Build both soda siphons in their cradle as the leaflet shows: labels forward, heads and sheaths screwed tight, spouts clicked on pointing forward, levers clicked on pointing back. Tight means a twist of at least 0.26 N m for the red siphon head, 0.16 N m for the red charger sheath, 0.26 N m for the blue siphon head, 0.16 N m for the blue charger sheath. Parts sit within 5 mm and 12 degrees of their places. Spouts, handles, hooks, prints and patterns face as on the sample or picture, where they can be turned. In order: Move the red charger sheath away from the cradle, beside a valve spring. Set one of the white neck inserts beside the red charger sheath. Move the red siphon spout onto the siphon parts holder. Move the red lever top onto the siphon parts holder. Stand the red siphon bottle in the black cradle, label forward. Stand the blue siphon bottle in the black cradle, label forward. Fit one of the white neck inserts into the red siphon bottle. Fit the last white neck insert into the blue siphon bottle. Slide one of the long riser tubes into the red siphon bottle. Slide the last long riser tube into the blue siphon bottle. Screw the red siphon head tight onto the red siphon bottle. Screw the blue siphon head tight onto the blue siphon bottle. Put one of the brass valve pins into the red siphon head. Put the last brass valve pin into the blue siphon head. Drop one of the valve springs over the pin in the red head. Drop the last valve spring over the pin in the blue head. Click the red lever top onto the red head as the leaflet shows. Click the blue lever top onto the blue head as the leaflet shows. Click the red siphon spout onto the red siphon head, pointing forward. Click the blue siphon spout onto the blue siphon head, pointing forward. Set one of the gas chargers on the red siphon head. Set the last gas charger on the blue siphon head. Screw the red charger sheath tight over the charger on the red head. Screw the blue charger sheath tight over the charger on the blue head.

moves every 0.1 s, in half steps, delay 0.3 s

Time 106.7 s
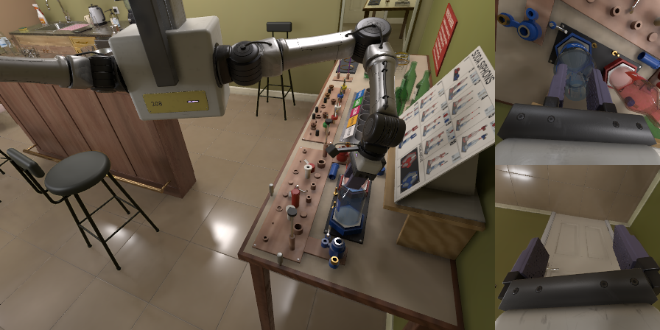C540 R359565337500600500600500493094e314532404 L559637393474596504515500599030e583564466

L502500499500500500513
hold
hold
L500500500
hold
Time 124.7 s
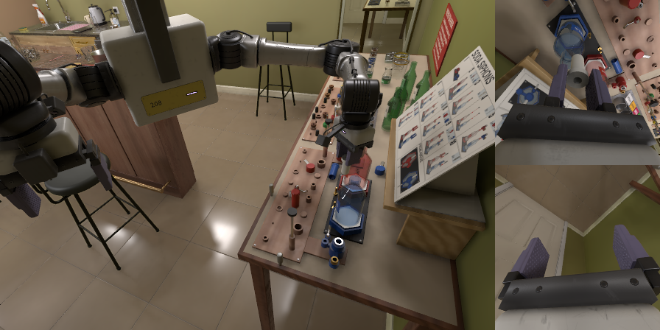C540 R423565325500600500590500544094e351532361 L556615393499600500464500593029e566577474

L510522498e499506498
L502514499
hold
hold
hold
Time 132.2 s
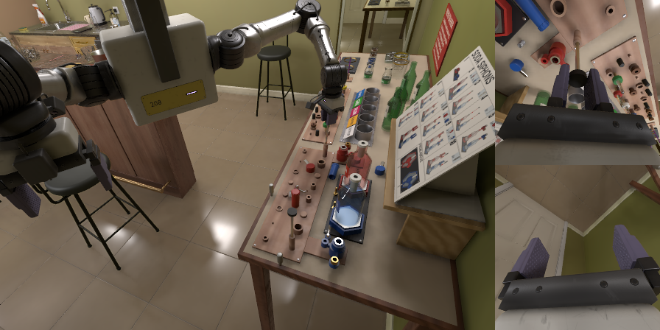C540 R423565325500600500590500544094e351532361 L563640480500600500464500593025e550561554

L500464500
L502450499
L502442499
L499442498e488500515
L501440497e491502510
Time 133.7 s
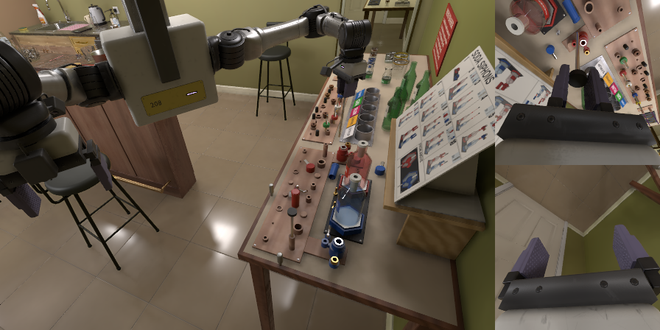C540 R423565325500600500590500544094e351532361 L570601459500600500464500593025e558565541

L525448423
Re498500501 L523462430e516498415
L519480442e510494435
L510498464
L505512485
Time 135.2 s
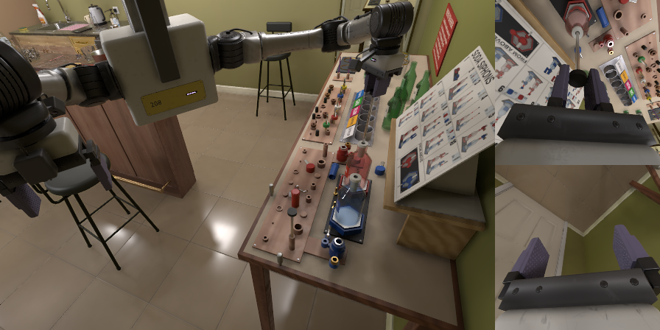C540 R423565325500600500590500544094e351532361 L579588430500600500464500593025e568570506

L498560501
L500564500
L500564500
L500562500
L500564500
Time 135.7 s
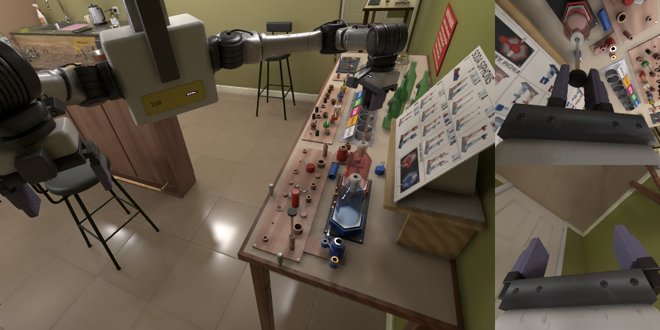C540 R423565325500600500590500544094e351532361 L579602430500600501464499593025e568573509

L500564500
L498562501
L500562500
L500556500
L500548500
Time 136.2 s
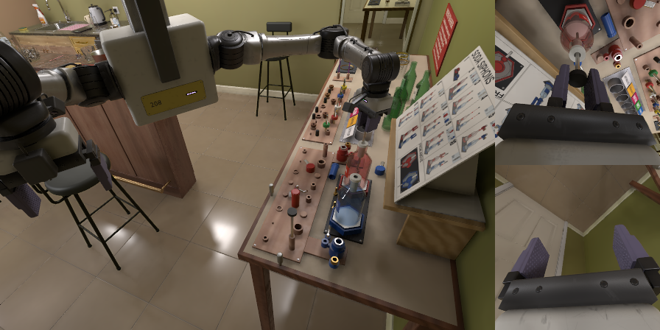C540 R423565325500600500590500544094e351532361 L579618430500600500464500593025e568576511

L500532500
L500518500
L500508500
hold
hold
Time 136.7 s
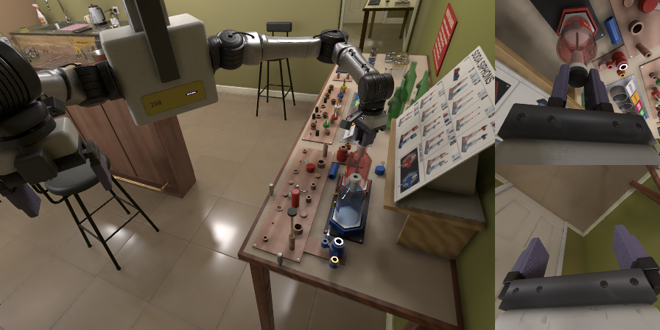C540 R423565325500600500590500544094e351532361 L579630430500600500464500593025e567579511

L500500500500500500513
hold
hold
hold
hold
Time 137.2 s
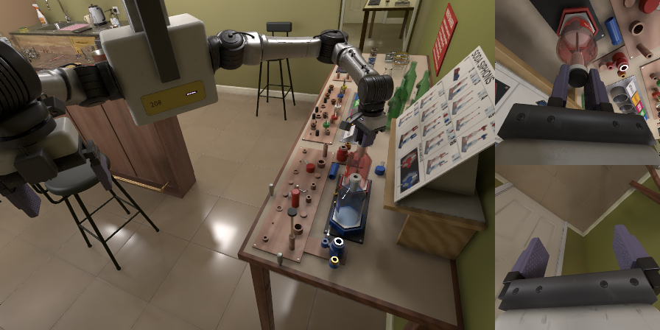C540 R423565325500600500590500544094e351532361 L579631430500600500464500593025e567579511

hold
hold
hold
L500498500
L500490500
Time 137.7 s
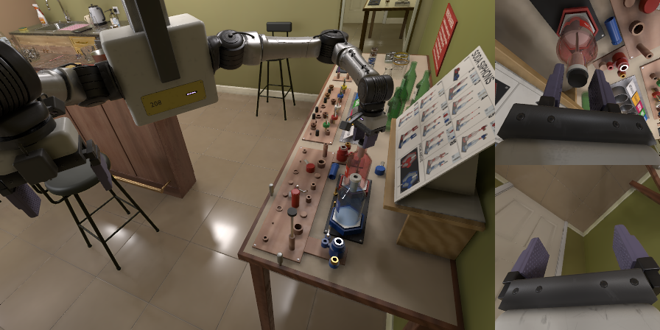C540 R423565325500600500590500544094e351532361 L579631430500600500464500593038e567579511

L500478500500500500514
L496462495
L487452488e503486490
L468464469e505490473
L448484451e504508454
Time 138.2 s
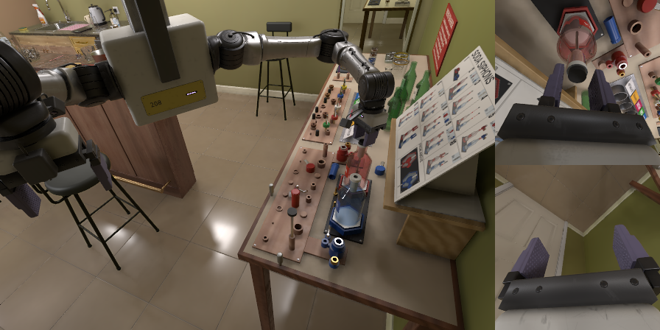C540 R423565325500600500590500544094e351532361 L578628430500600500464500593038e567579511

L432498435e503516439
L424506430
L420506427
L420508427
L422508426
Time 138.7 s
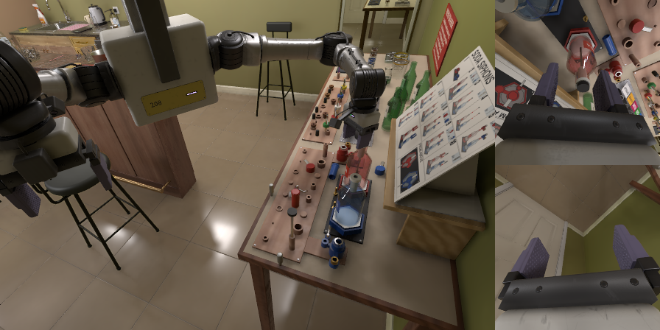C540 R423565325500600500590500544094e351532361 L564622416500600500464500593052e568580498

L422508426
L420506427
L421506429e475512413
L422506426e471508413
L422506426e464510411
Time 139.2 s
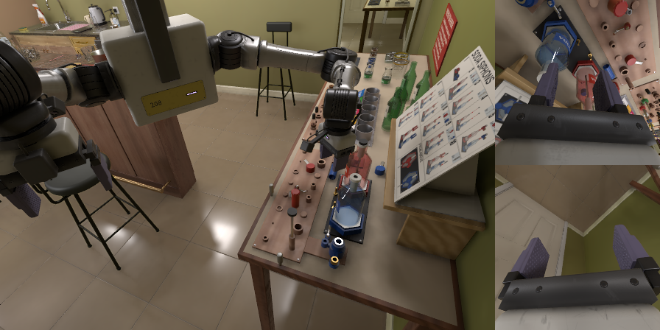C540 R423565325500600500590500544094e351532361 L542624396500600501464499593052e564586474

L423508428e458512413
L424510432e456508420
L439520443
L455530457
L475532477
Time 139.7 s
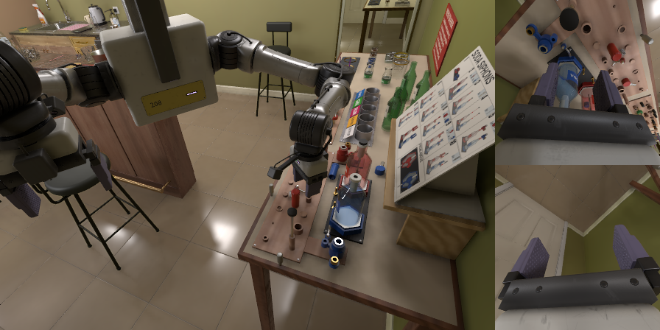C540 R423565325500600500590500544094e351532361 L521626377500600501464499593052e554588450

L491524493
L500514500
L500504500
hold
hold
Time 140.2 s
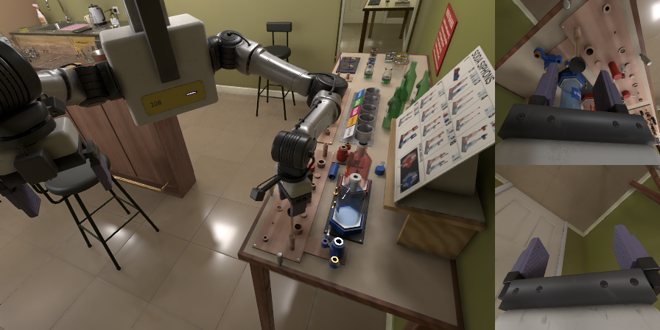C540 R423565325500600500590500544094e351532361 L514632371500600501464500593052e549592444

L503508501
L503516501499500503500
L500524500
L500528500
L500526500
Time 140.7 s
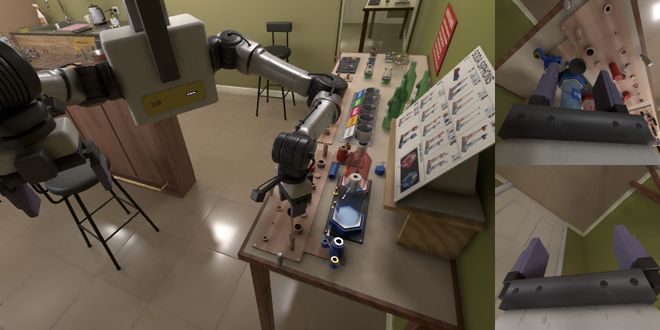C540 R423565325500600500590500544094e351532361 L514633371500600500464500593052e549592444

L500520500
L500510500
hold
L500500500
L500500500500500500471
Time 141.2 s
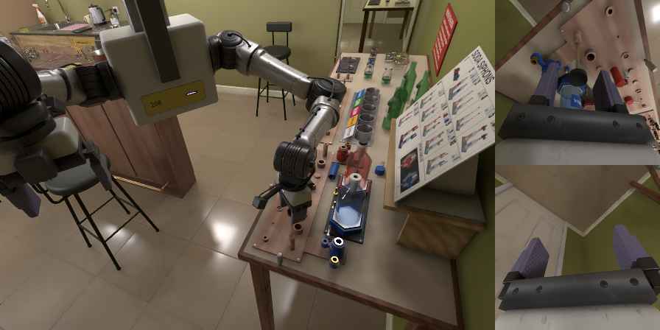C540 R423565325500600500590500544094e351532361 L514640371499600500464500593052e548596445

hold
hold
hold
hold
hold
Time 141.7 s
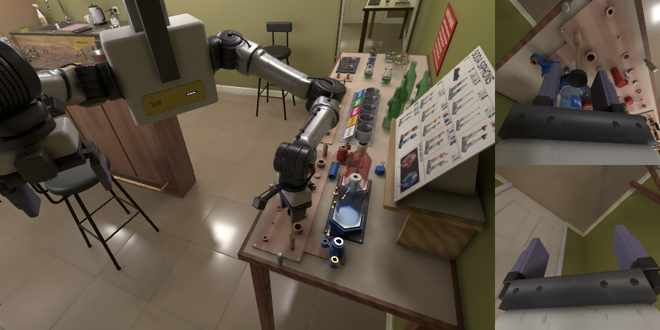C540 R423565325500600500590500544094e351532361 L514640371499600500464500593041e548596445

hold
hold
hold
hold
L500490500
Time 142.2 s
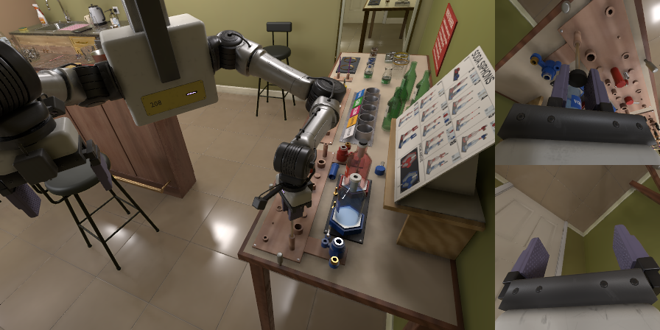C540 R423565325500600500590500544094e351532361 L514640371499600500464500593025e548596445

L500478500
L500462500
L500452500
L500444500e507468495
L502440499
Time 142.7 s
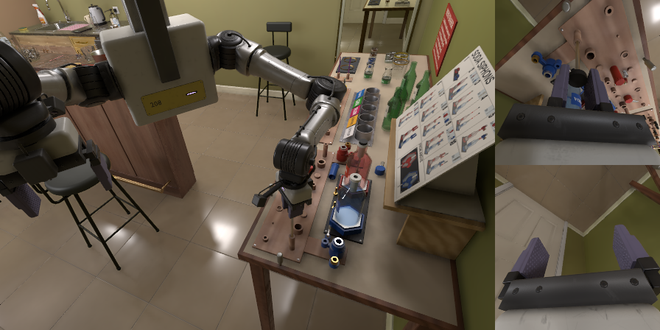C540 R423565325500600500590500544094e351532361 L514635371499600500464500593025e549594445

L503438501
L508438504
L526438512
L546436522
L566438529
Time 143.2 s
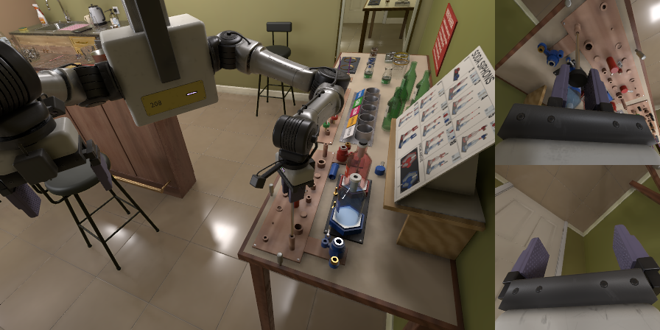C540 R423565325500600500590500544094e351532361 L515621371499600500464500593025e550587444

L576442534e535454549
L579446537e534446554
L579444537e529454551
L579444535e526454548
Re501502502 L579446537e521454548
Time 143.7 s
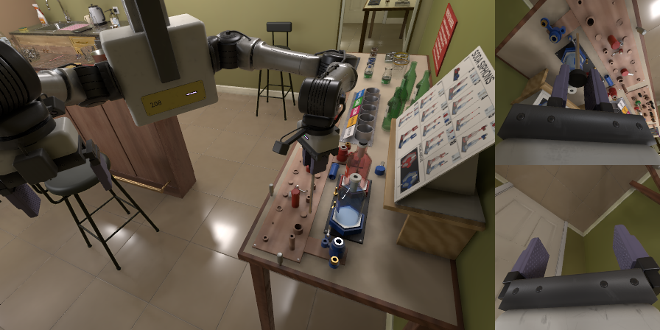C540 R423565325500600500590500544094e351532361 L530604378499600500464500593025e557578452

L579442537e517460547
L574448535e513462542
L566462529e510468533
L554478525e508482527
L533500516e505496519
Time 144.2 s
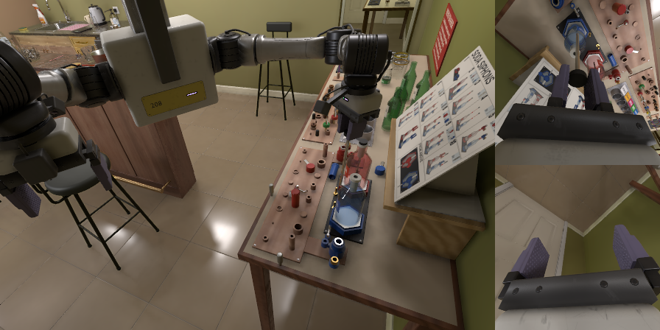C540 R423565325500600500590500544094e351532361 L552589388499600500464500593025e563565465

L515512507
hold
L500504500
L500502500499498498500
hold
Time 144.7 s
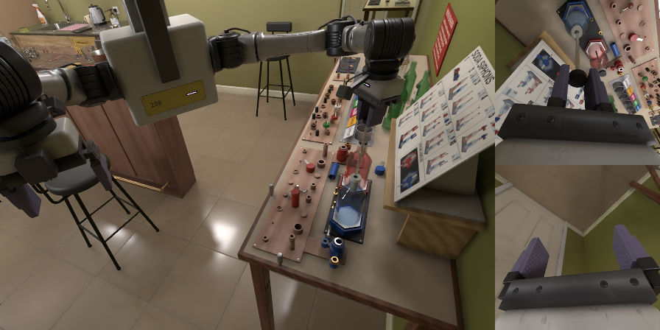C540 R423565325500600500590500544094e351532361 L562586393499600500464500593025e565561471

L500500500
hold
L499502498
L496508495
L497514497
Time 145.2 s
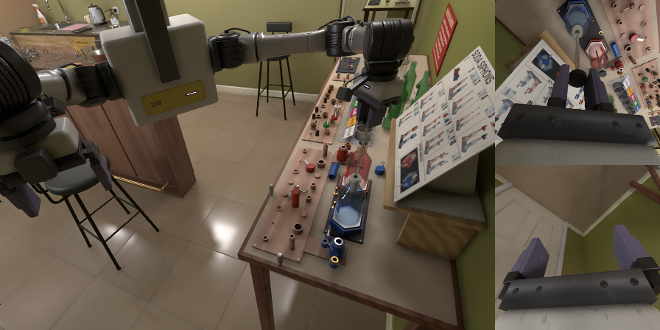C540 R423565325500600500590500544094e351532361 L562587393500600500463500593025e565562472

L497520499
L500534500
L500550500
L500560500
L501564502
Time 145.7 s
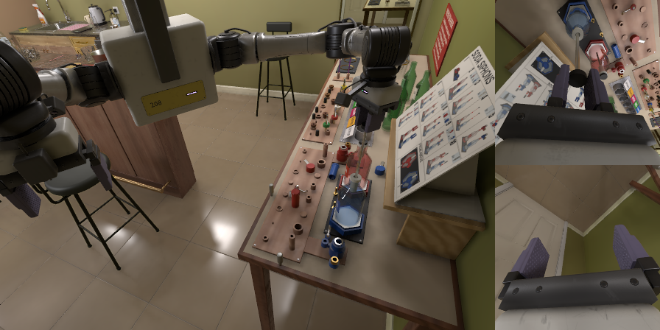C540 R423565325500600500590500544094e351532361 L561592392500600500463500593025e565564472

L501564502
L500564500
L499564498
L498564501e500518500
L498564501
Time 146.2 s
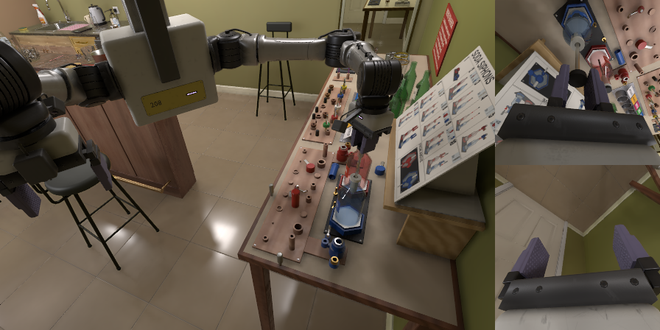C540 R423565325500600500590500544094e351532361 L562607392500600500463500593025e566570473

L500562500
L500556500
L500546500
L500532500
L500518500
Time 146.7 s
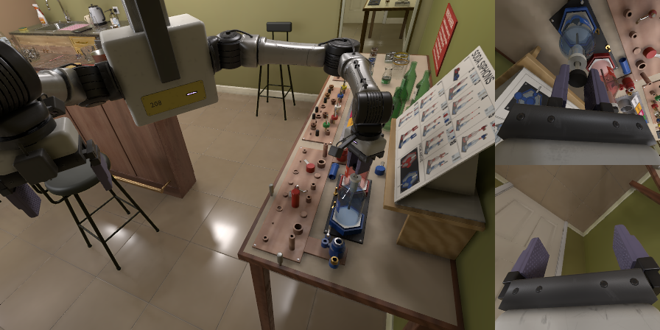C540 R423565325500600500590500544094e351532361 L561625392499600500463500593025e566576474

hold
L500502500
hold
hold
L500500500502500499513
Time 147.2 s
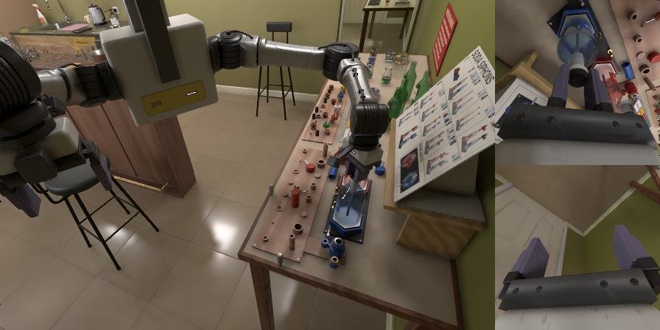C540 R423565325500600500590500544094e351532361 L561631392500600500463500593025e565579474

hold
hold
hold
hold
hold
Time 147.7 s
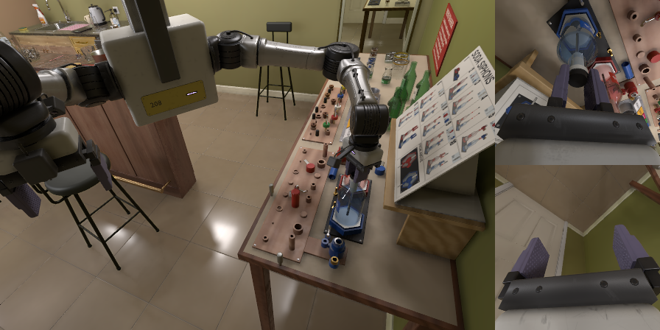C540 R423565325500600500590500544094e351532361 L561631392500600500463500593027e565579473

L500494500
L500484500
L501468504498500501515
L504452511
L508450533
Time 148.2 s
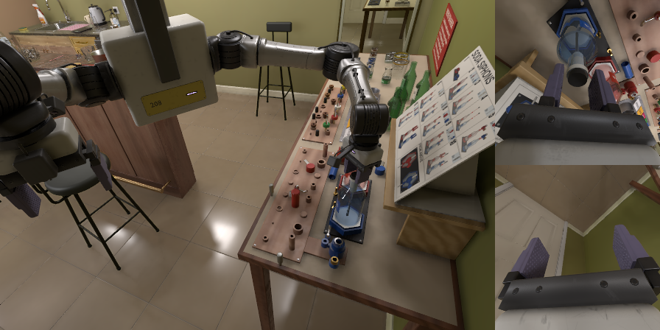C540 R423565325500600500590500544094e351532361 L561630392500600500463500593038e565579473

L515462565
L520474591
L523480604503502501500e511482600
L522486607503508501500e505484607
L524492608500516500500e498484607
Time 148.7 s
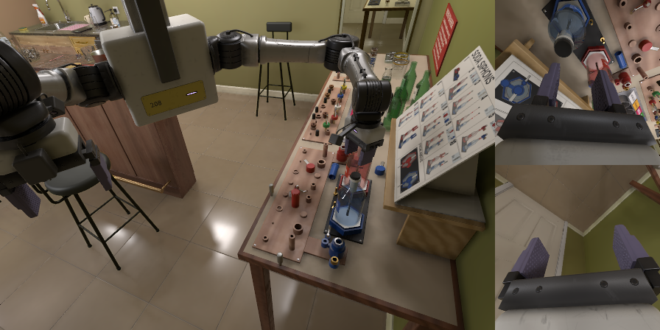C540 R423565325500600500590500544094e351532361 L564619402500600499463500593052e567575482

L522500603500534500500
L519510589501554502500
L513518565501566502500
L509526543500572500500
L507528531500574500500
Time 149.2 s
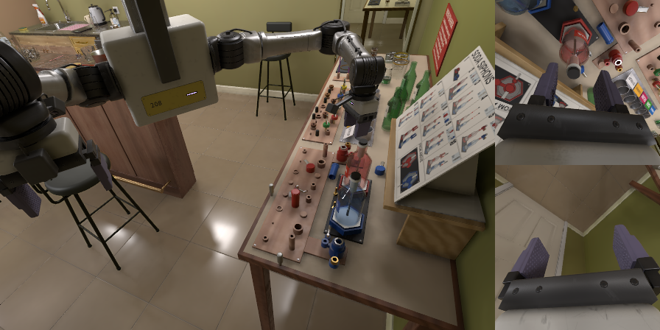C540 R423565325500600500590500544094e351532361 L570617431500600500483500598053e568571510

L505528526500574500500
L504528524500574500500
L507528525500574500500
L507528525500574500500
L505528526500574500500
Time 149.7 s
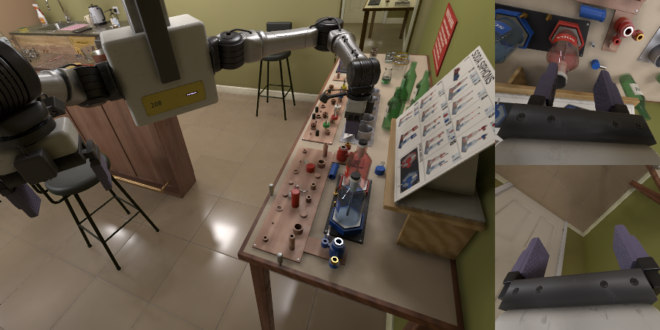C540 R423565325500600500590500544094e351532361 L572624442499600500549500587053e565571522

L505528526500574500500
L504528524500574500500
L504528524500574500500
L505528526500576500500
L505528526498576501500
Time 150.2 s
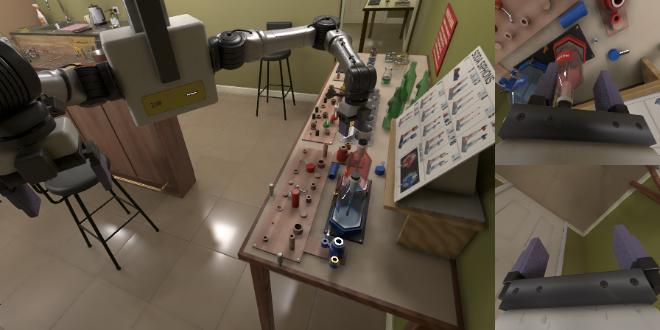C540 R423565325500600500590500544094e351532361 L574632449499600500593500536053e564571528

L505528526500574500500
L507528525500574500500
L506526523500574500500
L505526526500572500500
L505528526500574500500
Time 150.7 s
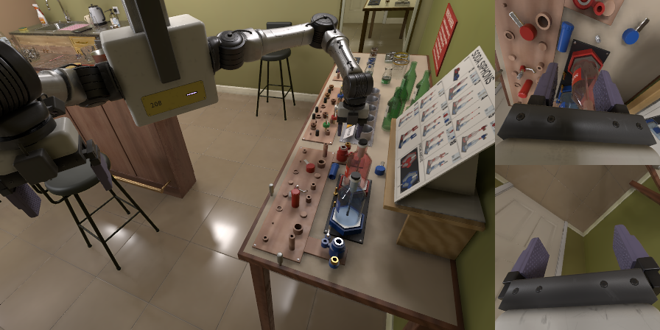C540 R423565325500600500590500544094e351532361 L575640456499600500594501466053e562571532

L505528526500574500500
L505528526498574501500
L505528526498574501500
L507528525500574500500
L506528523500574500500
